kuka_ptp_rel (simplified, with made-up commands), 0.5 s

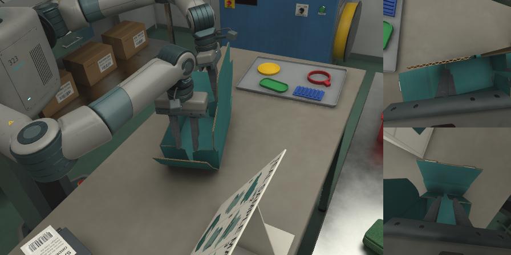R joints 92 26 -83 87 -89 98 -31, 660 -128 940, -1 0 -100, -100 -2 1, 38. L joints 99 30 -96 90 93 -74 62, 705 105 939, 19 -18 -97, 2 -98 18, 0. Torso joints 623. Base. Camera 910 -790 1580, -25 73 -64, 96 25 -10

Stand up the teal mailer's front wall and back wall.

R: PTP_REL {A1 -0.31, A2 -0.23, A3 -0.14, A4 -0.89, A5 -0.36, A6 -0.31, A7 -0.69}
R: GRIP(38.2)
L: PTP_REL {A1 2.91, A2 0.46, A3 0.67, A4 0.23, A5 3.67, A6 -5.44, A7 -0.60}
